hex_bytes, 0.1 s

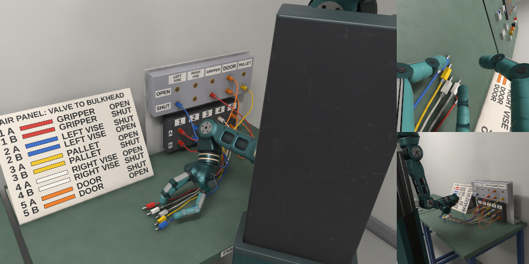R -50 671 752, -71 51 -50, -71 -50 50, 54, tips 0 -35 152, 31 18 153, -30 18 152. Base. Camera 739, 2 50 86, 100 -5 0

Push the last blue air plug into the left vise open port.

7E67F1817820813806A32800800800800800800800800800800800800
